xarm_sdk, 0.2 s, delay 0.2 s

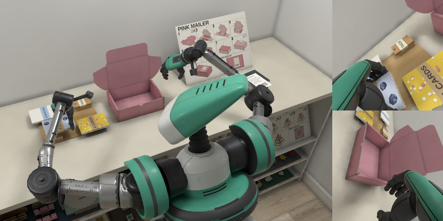R 644 -171 943, 30 -17 -94, 50 87 0, 44, tips 15 17 124, 21 76 125, 4 76 125, -13 77 121, -27 79 109. L 636 327 876, -1 0 -100, -100 1 1, 83, tips 16 3 124, 21 -94 125, 4 -95 125, -13 -95 121, -27 -90 109. Base. Camera -506 453 1890, 67 -34 -66, -44 -90 2
right.set_servo_cartesian([644.2, -170.9, 942.9, 179.9, 20.1, 150.0])
right.set_gripper_position(392)
right.move_thumb(14.7, 16.9, 124.3)
right.move_index(21.1, 76.3, 125.3)
right.move_middle(3.7, 76.0, 125.2)
right.move_ring(-12.8, 76.6, 121.4)
right.move_little(-27.1, 78.5, 108.8)
left.set_servo_cartesian([635.6, 326.5, 875.5, 179.5, 0.1, -90.4])
left.set_gripper_position(736)
left.move_thumb(15.6, 3.5, 124.1)
left.move_index(21.0, -94.5, 125.2)
left.move_middle(3.9, -94.9, 125.4)
left.move_ring(-12.9, -94.7, 121.2)
left.move_little(-27.3, -90.1, 108.5)
base.move(0.0, 0.0, 0.0)

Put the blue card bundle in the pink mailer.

right.set_servo_cartesian([644.7, -171.8, 942.1, 179.8, 20.0, 150.0])
right.move_thumb(14.0, 17.1, 124.5)
right.move_index(21.1, 76.0, 125.2)
right.move_ring(-12.7, 76.7, 121.4)
left.set_servo_cartesian([663.9, 234.4, 904.6, 179.5, 0.2, -90.4])
left.set_gripper_position(608)
left.move_thumb(15.4, -14.7, 125.6)
left.move_index(20.9, -84.7, 126.1)
left.move_middle(4.0, -89.9, 125.4)
left.move_ring(-12.8, -91.7, 121.3)
left.move_little(-27.3, -90.5, 108.4)
base.move(0.0, -0.1, 0.0)
